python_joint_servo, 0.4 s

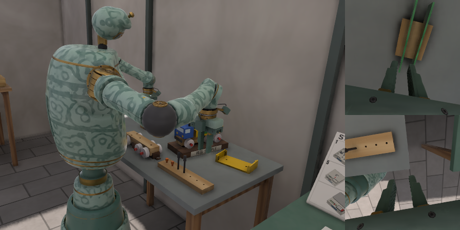R joints 80 70 -72 120 125 -116 -123, 400 -330 221, 0 0 -100, 50 -86 0, 26. L joints 50 92 -69 105 106 -78 -28, 339 515 100, 0 0 -100, -91 -41 0, 20. Torso joints 355. Base. Camera 29 -1244 658, 25 92 -31, 97 -25 4
right.servo_j([1.392, 1.227, -1.257, 2.089, 2.188, -2.030, -2.147])
right.gripper.move(0.026)
left.servo_j([0.875, 1.598, -1.202, 1.836, 1.849, -1.356, -0.495])
left.gripper.move(0.020)
torso.move(0.355)
base.move(0.000, 0.000, 0.000)

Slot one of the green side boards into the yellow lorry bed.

right.servo_j([1.392, 1.227, -1.257, 2.087, 2.188, -2.030, -2.148])
left.servo_j([0.867, 1.564, -1.206, 1.834, 1.818, -1.350, -0.462])
